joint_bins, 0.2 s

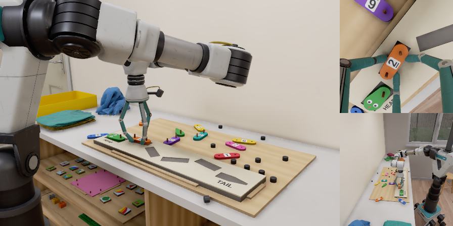R joints 63 58 -68 117 -106 93 78, 414 -205 40, 0 0 -100, -93 38 0, 40, tips 0 -27 200, 23 13 199, -22 13 199. Torso joints 340. Base. Camera -555 -499 409, 95 18 -26, 17 -98 -2

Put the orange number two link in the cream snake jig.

127 128 128 128 128 127 128 36 128 128 128 128 128 128 128 128 128 128 128 128 128
